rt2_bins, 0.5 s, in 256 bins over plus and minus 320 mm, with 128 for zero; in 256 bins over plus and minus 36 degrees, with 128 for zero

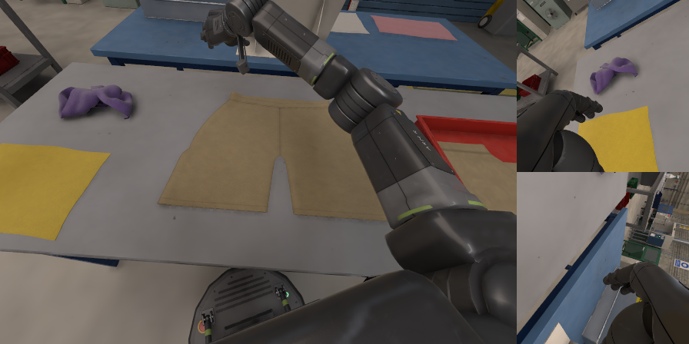R 792 -134 187, 73 -41 -55, 41 90 -13, 96, tips 15 -12 123, 21 106 124, 4 106 125, -13 107 122, -28 104 102. L 412 336 314, 0 0 -100, -100 0 0, 96, tips 15 12 123, 21 -106 124, 4 -106 125, -13 -107 122, -28 -104 102. Base. Head -17 49. Camera 143 -22 459, 51 -20 -84, -29 -96 5

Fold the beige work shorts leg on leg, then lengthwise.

0 116 125 112 173 183 128 0 128 128 128 128 128 128 128 128 128 128 128 128 128 128 128 128 128 128 128 128 128 0 128 128 128 128 128 128 128 128 128 128 128 128 128 128 128 128 128 128 128 128
